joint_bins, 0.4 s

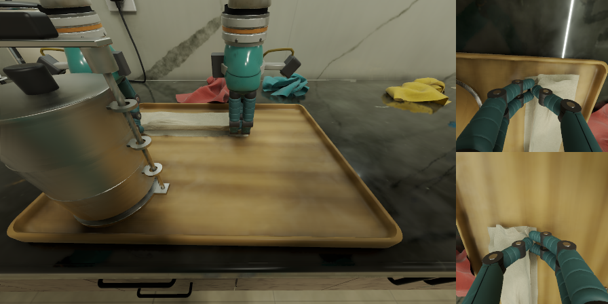R joints 83 32 -76 91 76 -83 -104, 461 -23 878, 10 -1 -100, -100 0 -10, 0, tips 0 -7 145, 12 3 146, -12 2 146. L joints 79 60 -79 103 -98 74 61, 467 199 878, 9 -1 -100, 100 -1 9, 0, tips 0 8 146, 12 -4 147, -12 -3 147. Torso joints 487. Base. Head 0 42. Camera 192 0 1051, 74 0 -67, 0 -100 0

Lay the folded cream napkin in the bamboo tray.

127 129 128 131 127 128 130 0 128 106 137 128 148 135 128 150 135 128 130 128 131 127 128 130 0 128 152 137 128 107 135 128 105 135 128 128 128 128 128 128
